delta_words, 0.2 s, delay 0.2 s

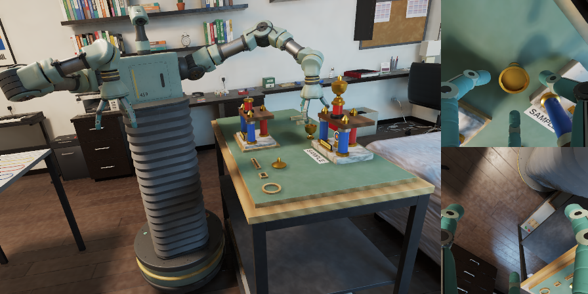R -385 230 918, 0 100 0, 94 0 33, 142, tips 0 -82 147, 71 41 147, -71 41 147. L 372 346 1126, 1 100 0, 98 -1 -19, 75, tips 0 46 146, 39 -23 146, -40 -23 146. Base. Camera 463, -4 37 93, 99 10 0

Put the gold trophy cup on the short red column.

R right 0 tipaway 0 L down 13 tipaway 0 close 9t500495500i496502500m504502500 B500500500
